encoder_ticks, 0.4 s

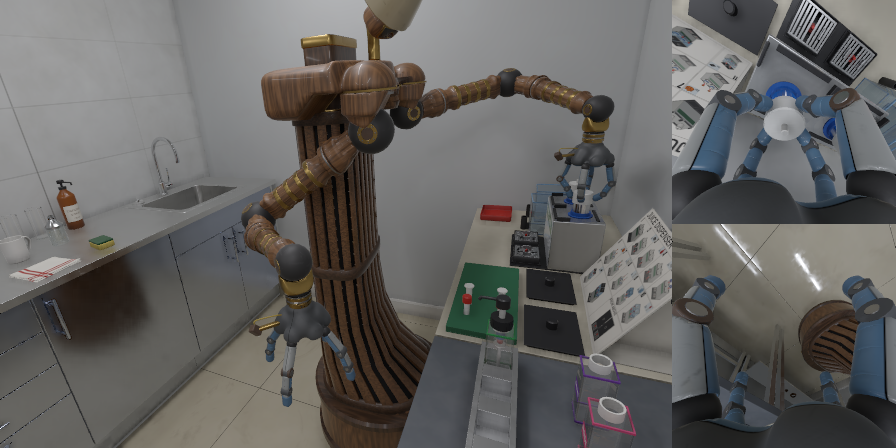R joints -6 -58 71 129 54 -97 -132, 3 -617 57, 0 0 -100, 0 100 0, 195, tips 0 -110 179, 109 0 179, 0 109 179, -109 0 179. L joints 40 100 -101 100 -81 78 -142, 694 177 265, -1 1 -100, -94 33 1, 52, tips 0 36 178, 35 0 178, 0 -35 178, -36 0 178. Torso joints 367. Base. Camera 383 -1243 695, -37 86 -36, 93 36 -9
1981,1390,2852,3518,2658,945,551,195,0,-110,179,109,0,179,0,109,179,-109,0,179,2505,3188,893,3183,1121,2932,437,52,0,36,178,35,0,178,0,-35,178,-36,0,178,367,0,0,2048

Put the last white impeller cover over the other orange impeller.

1981,1390,2852,3518,2658,945,551,195,0,-110,179,109,0,179,0,109,179,-109,0,179,2504,3180,885,3184,1111,2924,440,37,0,24,173,16,0,170,-1,-17,170,-18,0,170,367,0,0,2048
